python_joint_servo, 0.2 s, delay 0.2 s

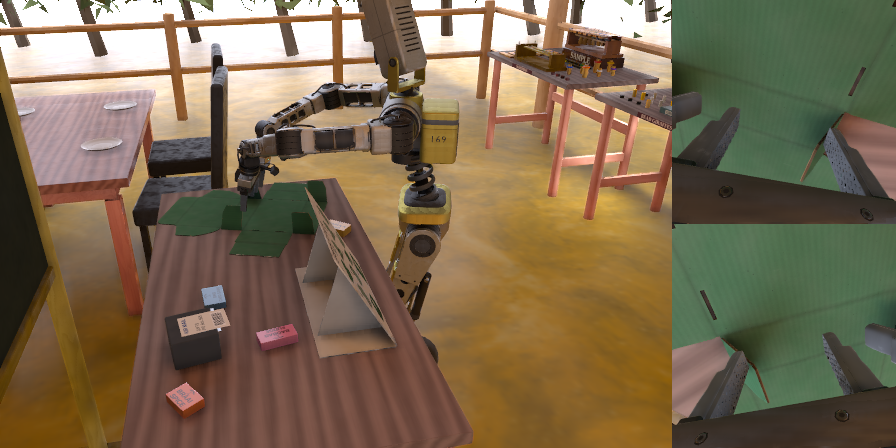R joints 85 21 -103 68 91 -60 45, 569 -78 84, 17 18 -97, -7 98 17, 73. L joints 89 16 -110 68 95 -56 53, 567 51 85, 19 -18 -97, 0 98 -18, 82. Torso joints 460. Base. Camera -50 1798 906, 16 -88 -45, -99 -17 -2
right.servo_j([1.477, 0.358, -1.797, 1.187, 1.581, -1.048, 0.789])
right.gripper.move(0.073)
left.servo_j([1.550, 0.278, -1.927, 1.184, 1.651, -0.970, 0.921])
left.gripper.move(0.082)
torso.move(0.460)
base.move(0.000, 0.000, 0.000)

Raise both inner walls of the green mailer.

right.servo_j([1.495, 0.594, -1.850, 1.516, 1.486, -1.066, 0.910])
right.gripper.move(0.100)
left.servo_j([1.598, 0.501, -1.999, 1.538, 1.536, -0.974, 1.079])
left.gripper.move(0.100)
